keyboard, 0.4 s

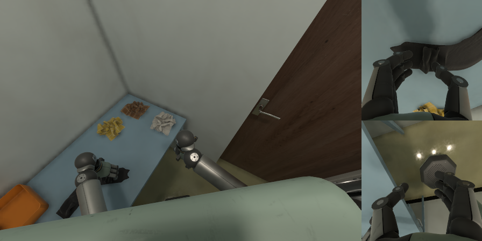R 18 713 251, 0 100 0, 79 0 -62, 57, tips 0 -38 145, 23 36 147, 0 36 147, -23 36 147. L -406 793 185, 0 100 0, -99 0 -13, 40, tips 0 30 145, 23 -28 147, 0 -28 146, -23 -28 147. Base. Head -9 54. Camera 1657, 0 81 58, 100 0 0

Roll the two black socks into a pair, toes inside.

L> a7 f19 x12 thumb 0 -4 0 index 0 4 0 middle 0 4 0 ring 0 6 0
